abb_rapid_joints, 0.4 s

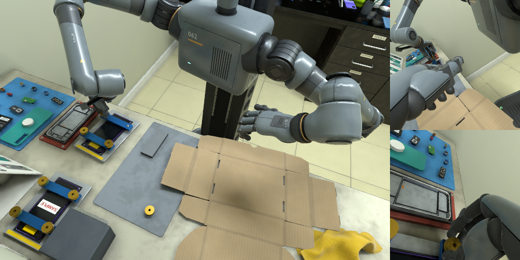R joints 103 68 -107 111 -87 101 -19, 428 -235 872, -1 -1 -100, -23 -97 1, 17, tips 17 29 123, 25 62 124, 6 63 124, -13 41 58. L joints -12 67 45 134 137 -103 -30, 296 288 1003, -20 -11 -97, -12 99 -9, 0, tips 67 -95 79, 27 -81 105, 6 -85 111, -16 -79 106. Torso joints 545. Camera 755 349 1516, -55 -33 -77, -57 82 5
T_ROB_R: MoveAbsJ [103.0,68.2,-107.3,111.5,-87.5,101.4,-19.2], vmax, fine, tool0;
T_ROB_R: g_MoveTo 17.3;
T_ROB_R: Set_thumb [17.0,29.0,123.1];
T_ROB_R: Set_index [24.9,62.1,124.0];
T_ROB_R: Set_middle [5.6,63.5,124.2];
T_ROB_R: Set_ring [-13.4,41.4,58.2];
T_ROB_L: MoveAbsJ [-12.1,67.5,45.4,133.8,136.6,-103.3,-30.0], vmax, fine, tool0;
T_ROB_L: g_MoveTo 0.0;
T_ROB_L: Set_thumb [67.2,-94.8,79.5];
T_ROB_L: Set_index [27.2,-81.1,104.8];
T_ROB_L: Set_middle [5.6,-84.7,111.2];
T_ROB_L: Set_ring [-15.8,-78.9,105.9];
Set_torso [545.2];

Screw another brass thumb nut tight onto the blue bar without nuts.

T_ROB_R: MoveAbsJ [96.5,68.6,-107.3,96.1,-62.5,101.9,16.2], vmax, fine, tool0;
T_ROB_R: g_MoveTo 2.2;
T_ROB_R: Set_thumb [19.0,48.2,117.0];
T_ROB_R: Set_index [24.0,55.7,121.9];
T_ROB_R: Set_middle [5.6,53.1,120.0];
T_ROB_R: Set_ring [-13.4,42.4,56.2];
T_ROB_L: MoveAbsJ [-12.1,67.4,45.5,133.8,136.7,-103.4,-29.9], vmax, fine, tool0;
T_ROB_L: Set_thumb [66.6,-95.1,79.3];
T_ROB_L: Set_index [27.7,-80.7,105.2];
T_ROB_L: Set_middle [5.6,-84.9,111.2];
T_ROB_L: Set_ring [-15.8,-79.0,105.2];
